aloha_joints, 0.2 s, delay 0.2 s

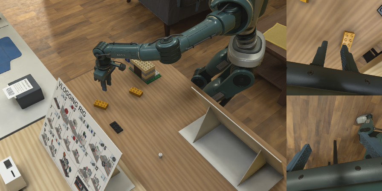R joints 55 84 -82 124 70 -70 -37, 308 -357 83, 0 -1 -100, -99 16 0, 110. L joints 82 56 -101 65 94 -73 0, 524 450 103, 0 0 -100, 15 99 0, 31. Torso joints 394. Base. Camera 51 1377 1144, 21 -65 -73, -95 -30 0
[1.434, 0.976, -1.755, 1.129, 1.633, -1.272, 0.002, 0.28, 0.952, 1.467, -1.436, 2.173, 1.229, -1.222, -0.641, 1.00, 0.394, 0.000, 0.000, 0.000]

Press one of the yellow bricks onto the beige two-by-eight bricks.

[1.352, 0.863, -1.711, 0.784, 1.693, -1.257, -0.185, 0.28, 0.952, 1.467, -1.436, 2.173, 1.229, -1.222, -0.641, 1.00, 0.394, 0.000, 0.000, 0.000]
